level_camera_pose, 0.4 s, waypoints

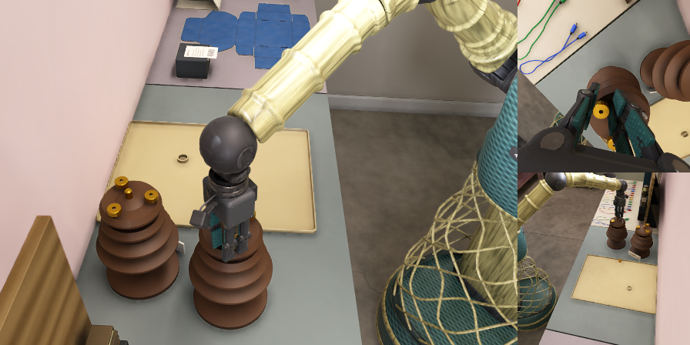R -22 702 554, 1 100 0, -60 1 80, 26. Base. Camera 1765, 3 69 73, 100 -5 0
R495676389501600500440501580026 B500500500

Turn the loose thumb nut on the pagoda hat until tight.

R494675391499600500504500600020
